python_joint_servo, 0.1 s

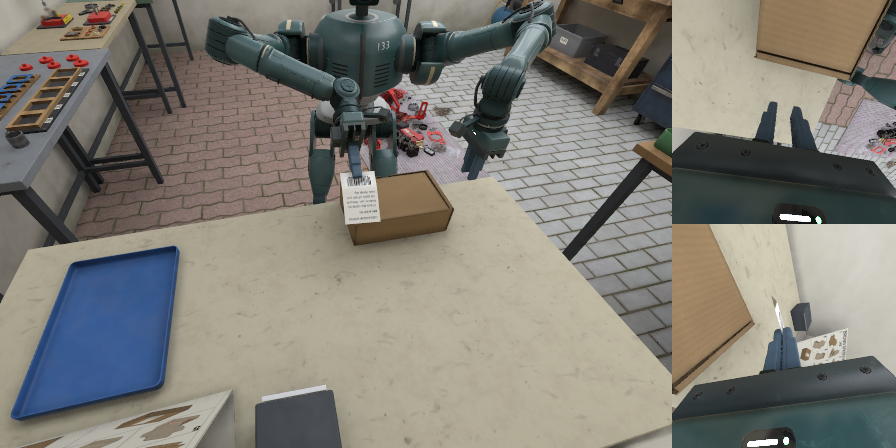R joints 115 23 -113 109 -141 65 9, 582 -34 177, 90 12 -42, 42 6 91, 0. L joints 125 36 -125 81 -60 83 -44, 525 242 142, 0 1 -100, -98 -20 0, 20. Torso joints 252. Base. Camera 1141 -86 618, -68 1 -73, 1 100 1
right.servo_j([2.016, 0.406, -1.978, 1.906, -2.468, 1.134, 0.164])
right.gripper.move(0.000)
left.servo_j([2.186, 0.621, -2.190, 1.416, -1.054, 1.450, -0.761])
left.gripper.move(0.020)
torso.move(0.252)
base.move(0.000, 0.000, 0.000)

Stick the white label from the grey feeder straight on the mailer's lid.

right.servo_j([2.032, 0.318, -1.942, 1.984, -2.454, 1.218, 0.240])
left.servo_j([2.185, 0.622, -2.191, 1.418, -1.055, 1.448, -0.760])
torso.move(0.253)
